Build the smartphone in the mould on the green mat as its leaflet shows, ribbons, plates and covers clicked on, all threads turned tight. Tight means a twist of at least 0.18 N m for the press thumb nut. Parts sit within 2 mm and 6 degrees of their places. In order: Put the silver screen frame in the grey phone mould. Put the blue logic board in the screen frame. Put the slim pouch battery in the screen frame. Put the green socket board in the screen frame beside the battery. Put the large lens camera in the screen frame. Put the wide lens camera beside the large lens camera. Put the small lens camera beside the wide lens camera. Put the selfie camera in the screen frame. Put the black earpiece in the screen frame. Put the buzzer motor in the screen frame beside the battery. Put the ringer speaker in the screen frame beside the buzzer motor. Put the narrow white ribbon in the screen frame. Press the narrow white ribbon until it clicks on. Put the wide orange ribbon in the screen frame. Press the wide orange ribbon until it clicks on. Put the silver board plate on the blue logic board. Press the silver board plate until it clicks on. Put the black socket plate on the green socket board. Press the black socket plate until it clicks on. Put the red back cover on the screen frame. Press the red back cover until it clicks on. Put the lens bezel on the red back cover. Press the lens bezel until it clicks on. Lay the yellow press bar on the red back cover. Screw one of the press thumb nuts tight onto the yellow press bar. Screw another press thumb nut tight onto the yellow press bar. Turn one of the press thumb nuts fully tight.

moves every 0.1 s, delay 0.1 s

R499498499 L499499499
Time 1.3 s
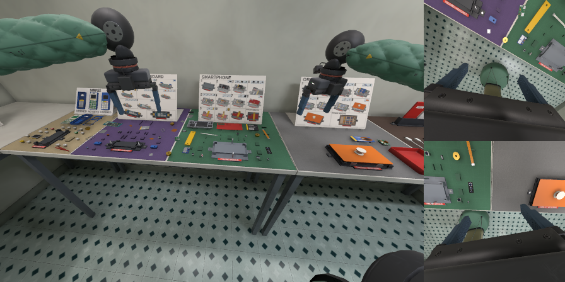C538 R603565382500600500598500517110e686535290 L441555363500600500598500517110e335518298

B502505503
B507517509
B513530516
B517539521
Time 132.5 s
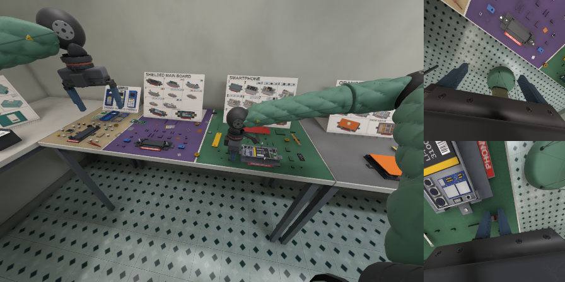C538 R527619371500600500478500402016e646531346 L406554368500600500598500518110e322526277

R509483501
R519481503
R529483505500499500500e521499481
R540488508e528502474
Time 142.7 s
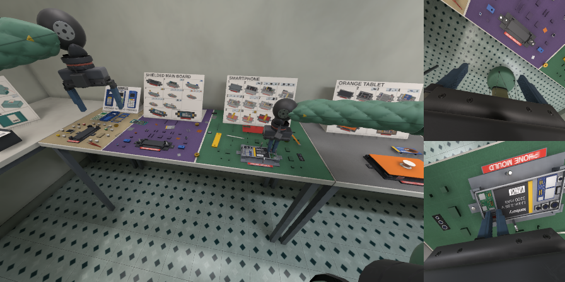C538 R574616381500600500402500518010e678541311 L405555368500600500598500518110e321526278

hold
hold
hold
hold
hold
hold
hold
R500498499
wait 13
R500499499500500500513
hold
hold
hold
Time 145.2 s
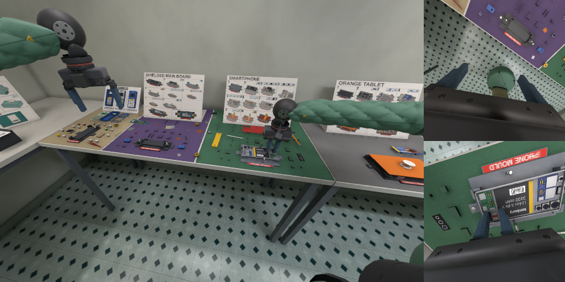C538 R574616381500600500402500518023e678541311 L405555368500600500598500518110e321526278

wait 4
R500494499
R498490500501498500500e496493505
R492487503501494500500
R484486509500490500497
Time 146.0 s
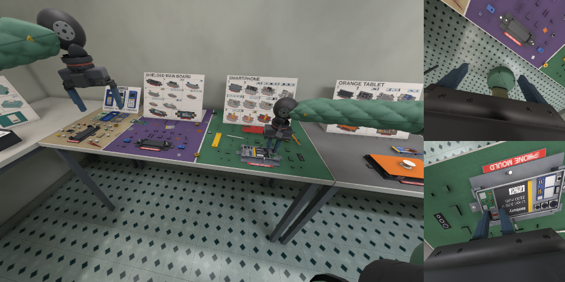C538 R573613382500600501401500516023e677539312 L405554368500600500598500518110e321526278

R474486517500482500500
R464487523500475500500
R455491529500469500500e460483549
R448495533500464500500e452484554
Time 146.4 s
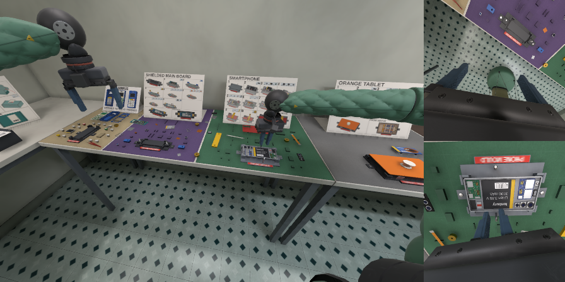C538 R561608390500600500401500486020e665532327 L405554368500600500598500518110e321526278

R446498535500462500500e449490553
R445499535501461500500e446492550
R446498535501461501500
R446498535501461501500
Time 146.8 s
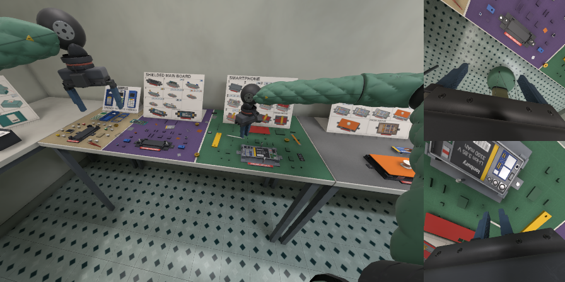C538 R541608404500600500420500440020e649528343 L405555368500600500598500518110e322526277

R446499535501461500500
R448500534501463500500e442504537
R454504531500467501500
R462509526500472501500
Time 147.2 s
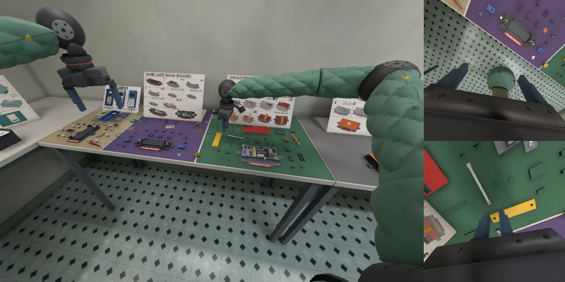C538 R515608421500600500472500404020e622529362 L406555368500600500598500518110e322526277

R475512518501480500500
R485512511501487500500
R494510505501494501500
R499508501
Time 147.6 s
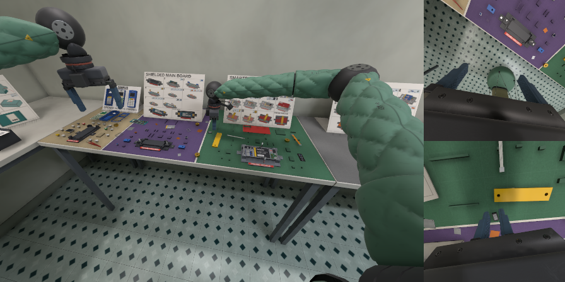C538 R505614428500600499499499400020e613533367 L406555367500600500598500518110e322526277

R501504500501500500500
hold
hold
R501499499
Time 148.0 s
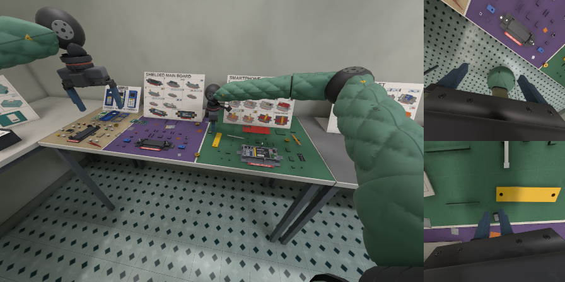C538 R504616428500600500499500400020e613534367 L406555367500600500598500518110e322526277

hold
hold
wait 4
R502498499
R503498499
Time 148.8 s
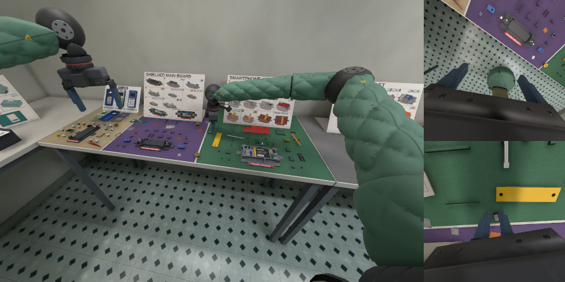C538 R504616428500600500499500400020e613534367 L406555367500600500598500518110e322526277

hold
hold
hold
R498501499
R495504499
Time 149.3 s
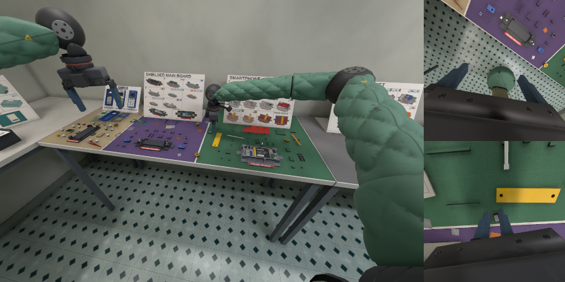C538 R504616428500600500499500400020e613534367 L406555367500600500598500518110e322526277

R495506499
R496506499
R498505499
R500504499
